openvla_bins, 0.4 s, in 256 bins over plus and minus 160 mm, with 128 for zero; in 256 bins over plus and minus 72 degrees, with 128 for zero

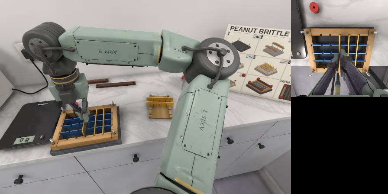R -211 61 464, 0 73 68, 98 -13 14, 2. Base. Head 9 43. Camera 449, 0 -73 -68

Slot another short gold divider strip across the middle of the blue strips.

128 130 130 128 129 127 0 128 128 128 128 128
